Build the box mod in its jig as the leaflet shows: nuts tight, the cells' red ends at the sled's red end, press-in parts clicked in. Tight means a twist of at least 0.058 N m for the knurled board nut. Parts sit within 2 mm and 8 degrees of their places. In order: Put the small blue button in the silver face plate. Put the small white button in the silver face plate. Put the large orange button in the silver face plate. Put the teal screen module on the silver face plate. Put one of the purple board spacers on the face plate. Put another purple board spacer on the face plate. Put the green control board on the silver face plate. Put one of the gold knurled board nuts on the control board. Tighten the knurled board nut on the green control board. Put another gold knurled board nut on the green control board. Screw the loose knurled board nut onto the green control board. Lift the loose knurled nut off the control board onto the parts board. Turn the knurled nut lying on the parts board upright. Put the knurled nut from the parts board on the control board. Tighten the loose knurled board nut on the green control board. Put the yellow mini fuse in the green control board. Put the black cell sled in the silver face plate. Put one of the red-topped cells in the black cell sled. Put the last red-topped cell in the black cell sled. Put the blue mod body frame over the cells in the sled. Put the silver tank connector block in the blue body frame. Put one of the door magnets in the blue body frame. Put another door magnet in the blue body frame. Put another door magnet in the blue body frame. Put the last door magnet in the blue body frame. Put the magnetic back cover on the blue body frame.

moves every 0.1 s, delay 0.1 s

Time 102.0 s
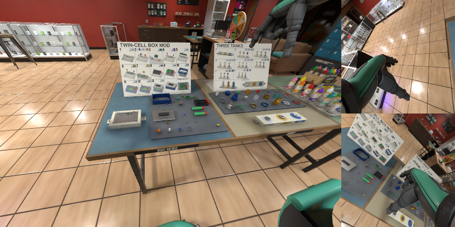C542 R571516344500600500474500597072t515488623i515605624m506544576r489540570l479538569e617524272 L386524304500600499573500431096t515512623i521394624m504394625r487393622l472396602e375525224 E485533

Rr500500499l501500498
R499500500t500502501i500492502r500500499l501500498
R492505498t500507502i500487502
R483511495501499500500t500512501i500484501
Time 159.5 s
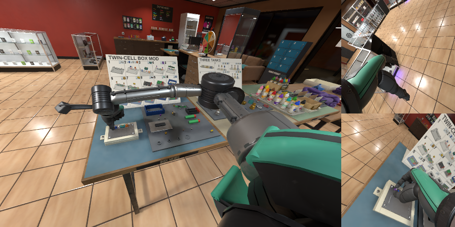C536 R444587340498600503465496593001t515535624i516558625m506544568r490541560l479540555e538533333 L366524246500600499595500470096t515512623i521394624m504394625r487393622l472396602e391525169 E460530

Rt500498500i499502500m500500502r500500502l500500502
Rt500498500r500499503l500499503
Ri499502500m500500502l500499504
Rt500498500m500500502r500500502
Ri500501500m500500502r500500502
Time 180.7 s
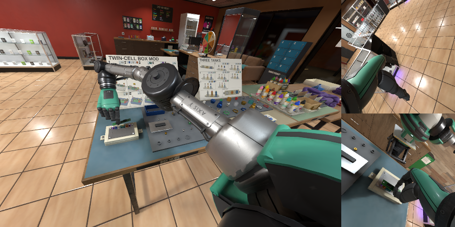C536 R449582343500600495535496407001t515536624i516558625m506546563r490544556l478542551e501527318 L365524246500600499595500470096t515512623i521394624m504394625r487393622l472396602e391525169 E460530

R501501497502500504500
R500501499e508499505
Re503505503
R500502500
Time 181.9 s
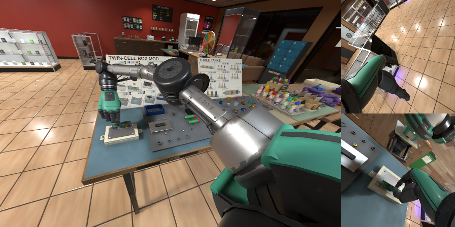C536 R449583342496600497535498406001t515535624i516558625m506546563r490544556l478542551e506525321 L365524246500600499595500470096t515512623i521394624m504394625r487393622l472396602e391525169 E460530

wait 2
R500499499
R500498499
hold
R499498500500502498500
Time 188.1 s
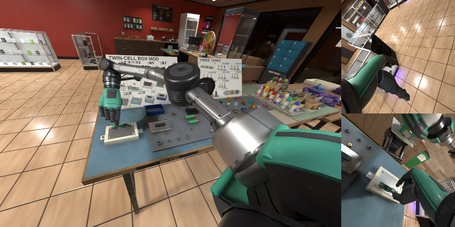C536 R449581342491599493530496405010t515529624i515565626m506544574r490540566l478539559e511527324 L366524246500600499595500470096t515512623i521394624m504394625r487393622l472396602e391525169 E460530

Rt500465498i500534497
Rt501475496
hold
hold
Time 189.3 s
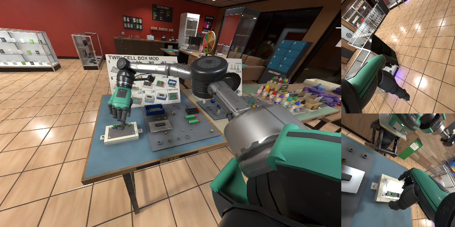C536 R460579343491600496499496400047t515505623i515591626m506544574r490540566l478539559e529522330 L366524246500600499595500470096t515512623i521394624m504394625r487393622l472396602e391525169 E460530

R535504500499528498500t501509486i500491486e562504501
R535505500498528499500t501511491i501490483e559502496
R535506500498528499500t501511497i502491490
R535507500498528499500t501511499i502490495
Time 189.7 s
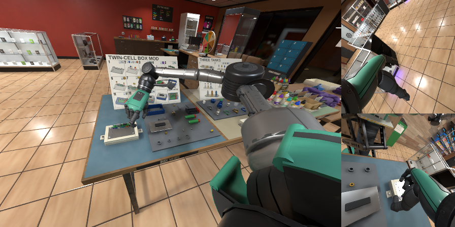C536 R474582343493600498460495409027t516519607i516579610m506544574r490540566l478539559e554524332 L366524246500600499595500470096t515512623i521394624m504394625r487393622l472396602e391525169 E460530

R535508500498528499500t501509500i501490499
R534508500499527499500t500503500i500495500
R534510500498527499500t499496499i500499499m500500499r500500499
R533511500498527499500t499492500i500498500m500500501r500501500
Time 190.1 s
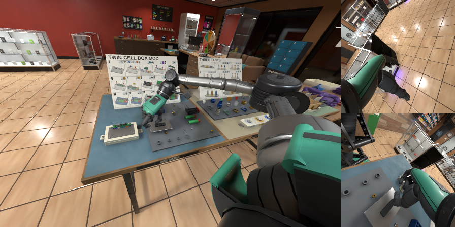C536 R489585344494600499427495432013t517528606i517569608m506544574r490540566l478539559e577528326 L366523246500600499595500470096t515512623i521394624m504394625r487393622l472396602e391525169 E460530

R530511500498524499500t500499500i500495500r500501500
R525510500498520499500m500500501r500500501
R518510500499515500500t501504500
R512509500500510500500t501504500i500499500
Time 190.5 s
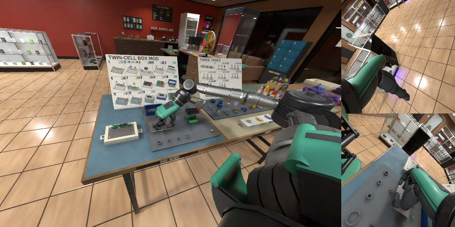C536 R501590344494600498408493461013t517526606i518565608m506544575r490540567l478539559e595536314 L366523246500600499595500470096t515512623i521394624m504394625r487393622l472396602e391525169 E460530

R506506500t500501500i500499500r500500499
Rt500502499i501496499m500500498r500500498l501500499
Rt500501500i500499500m500500499r500500499l501500500
Rt500502499i500498499
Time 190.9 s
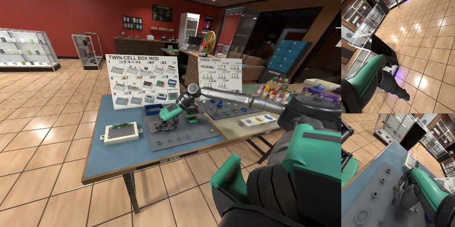C536 R503592344494600498407494465010t517528606i518562607m506544574r490540565l479539559e597537312 L366524246500600499595500470096t515512623i521394624m504394625r487393622l472396602e391525169 E460530

Rt500501501i499502501m500500501r500500501
Ri500502500
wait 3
R499504498
R498508496t500502499i500498500
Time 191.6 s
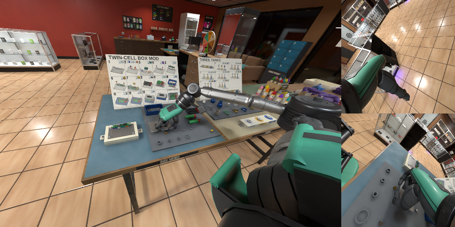C536 R502592344494600498407494465010t517530607i518564607m506544574r490540566l479539559e597537312 L366523246500600499595500470096t515512623i521394624m504394625r487393622l472396602e391525169 E460530

R499510497t500503499m500500499r500500499
R500509499t500501500m499500500r499500500
R500506499t500502499m500500499r500500499
Rt500499500m500500501r500500501
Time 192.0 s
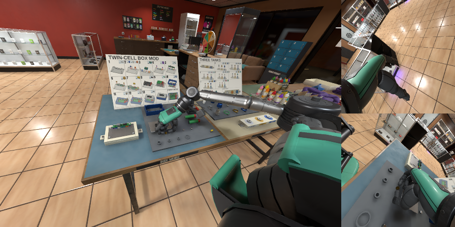C536 R502596343494600498407494465007t517532606i518563607m506543574r490540566l479539559e596537312 L366523246500600499595500470096t515512623i521394624m504394625r487393622l472396602e391525169 E460530

R500501500
Rt500501501i500498501
Rt500504501i500495501
hold
Ri501494499
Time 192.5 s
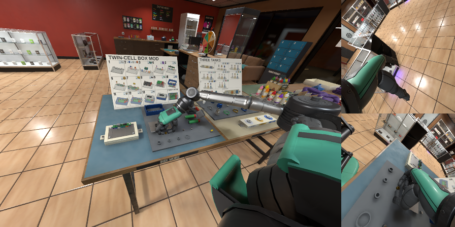C536 R502596343494600498407494465003t517534606i518560608m506543574r490540567l479539559e596537313 L366524246500600499595500470096t515512623i521394624m504394625r487393622l472396602e391525169 E460530

Rt500502500i501494500
Rt500501500i500497500
Rt500499499i500498499m500500499r500500499
Rt500501498i500498498m500500497r500500497l500500498
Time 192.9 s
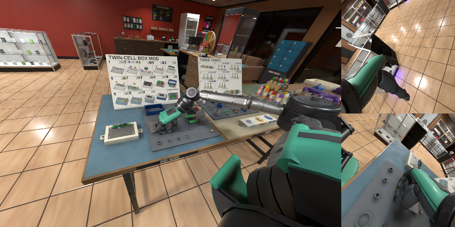C536 R502596343494600498407494465000t517535606i518557608m506543574r490540566l479539559e596537313 L366524246500600499595500470096t515512623i521394624m504394625r487393622l472396602e391525169 E460530

hold
Rt501504499i501496499m500500497r500500497l500500497
Rm500500497r500500497
Rm500500497r500500497l501500498
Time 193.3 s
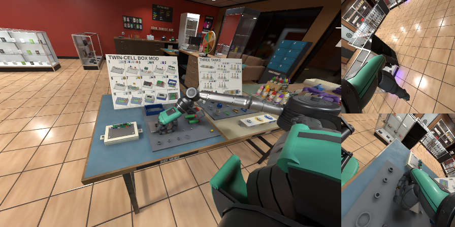C536 R502596343494600498407494465000t518535605i519556608m506543571r490540563l479539557e596537313 L366524246500600499595500470096t515512623i521394624m504394625r487393622l472396602e391525169 E460530

Rm500500497r500500497l500501498
R501500500
R501497500m500500497r500501498l500501498
R499492500500501500500
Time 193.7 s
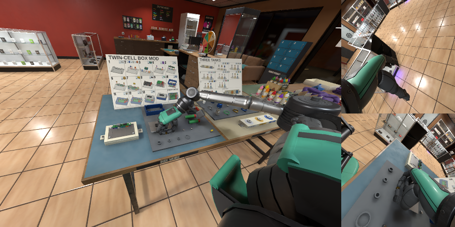C536 R502596343494600498407494465000t518535606i519556608m506544567r490540560l478540554e596537313 L366524246500600499595500470096t515512623i521394624m504394625r487393622l472396602e391525169 E460530

R489487500500507500500
R478484499500514500500m500501499r499501499
R465484499500523499500
R455485499500530499500
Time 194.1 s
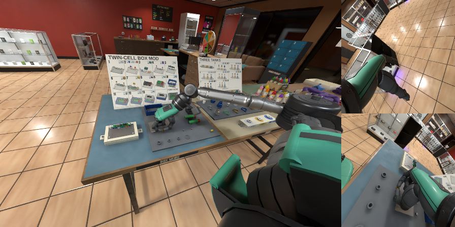C536 R494590343495600499402495483000t518535606i519556608m506544565r490541559l479541553e594535314 L366523246500600499595500470096t515512623i521394624m504394625r487393622l472396602e391525169 E460530

R450487499500533500500e478486519
R450489498501533501500e471482522
R451490498501532501500e464479524
R451492499501532501500e455477524
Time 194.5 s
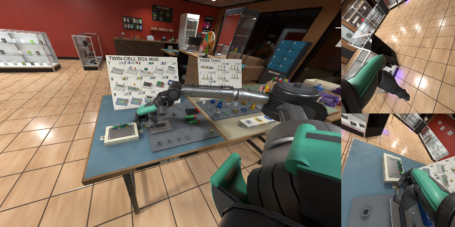C536 R474586342495600500404495529000t518535606i519556608m506544565r490541558l478541553e582529323 L366524246500600499595500470096t515512623i521394624m504394625r487393622l472396602e391525169 E460530

R450494499501533501500e445475523
R449495500501534501500
R453497499501531501500
R459500499501527500500
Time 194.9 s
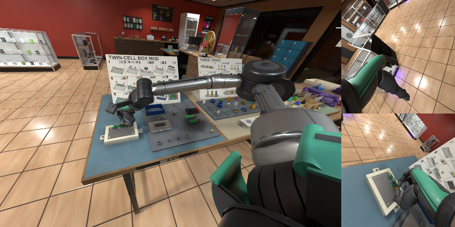C536 R456584341495600502424495564000t518535606i519556608m506544565r490541558l478541553e565521329 L366524246500600499595500470096t515512623i521394624m504394625r487393622l472396602e391525169 E460530

R470503499501520500500
R481505499501513500500
R491505500501507500500
hold
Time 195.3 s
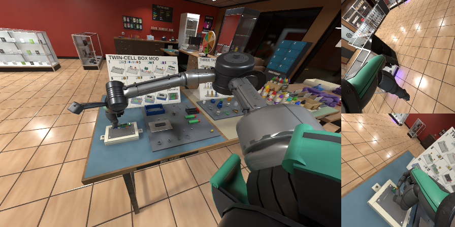C536 R445585341496600504443495582000t518535606i519556608m506544565r490541558l478541553e544519332 L366524246500600499595500470096t515512623i521394624m504394625r487393622l472396602e391525169 E460530

hold
hold
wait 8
R501501501
R501502501
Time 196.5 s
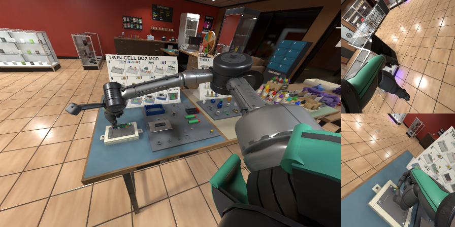C536 R444585341496600504443495582000t518535606i519556608m506544565r490541558l478541553e543519332 L366524246500600499595500470096t515512623i521394624m504394625r487393622l472396602e391525169 E460530

R501503500
R500503500
R500503500
R500502500i500496497
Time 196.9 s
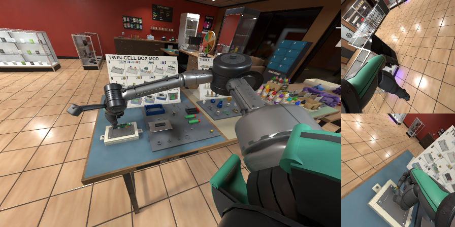C536 R444587341496600504443495582000t518535606i519556608m506544565r490541558l478541553e543519332 L366524246500600499595500470096t515512623i521394624m504394625r487393622l472396602e391525169 E460530

R500502499
R500502499
R501502500
R500502500
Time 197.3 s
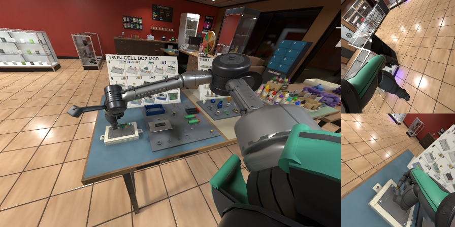C536 R444588341496600504443495582000t518535606i519556608m506544565r490541558l478541553e543520332 L366524246500600499595500470096t515512623i521394624m504394625r487393622l472396602e391525169 E460530

R500502500
hold
R500501500
hold
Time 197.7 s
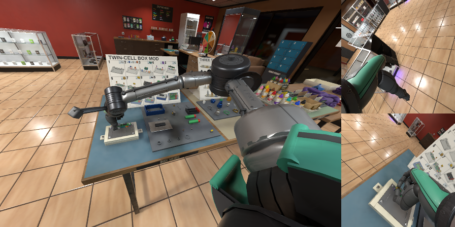C536 R444589341496600504443495582000t518535606i519555607m506544565r490541558l478541553e543520332 L366524246500600499595500470096t515512623i521394624m504394625r487393622l472396602e391525169 E460530

hold
Rt500502500i501497499
Rt500501500i500499500
Rt500499500i500501500
hold
Rt500498500i500502500
Rt500497501i500502500
Rt500496501i499503500
R501500500t500499500i499504500m500500502r500500502l500500502
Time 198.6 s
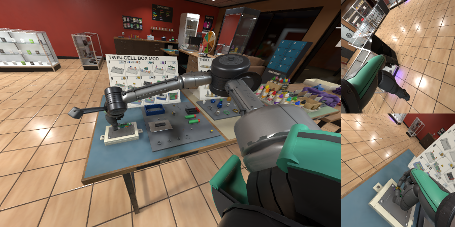C536 R444589341496600504443495582004t518533606i519558608m506544565r490541558l478541553e543520332 L366524246500600499595500470096t515512623i521394624m504394625r487393622l472396602e391525169 E460530

Rm500499504l500499502
R500499500l500499502
R500498500r500500502
Rm500500503l500500502
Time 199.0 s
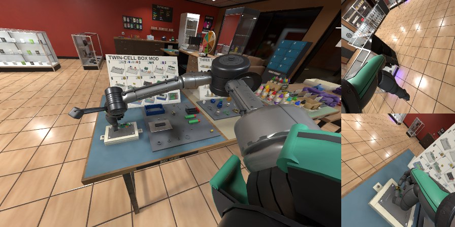C536 R445589341496600504443495582006t518532606i518562608m506544568r490541560l478540555e543520332 L366524246500600499595500470096t515512623i521394624m504394625r487393622l472396602e391525169 E460530

Rm500500504r500500502l501499503
R500499500m500500502r500500502
Rm500500502r500500502l501499502
Rm500500502r500500502l500500502
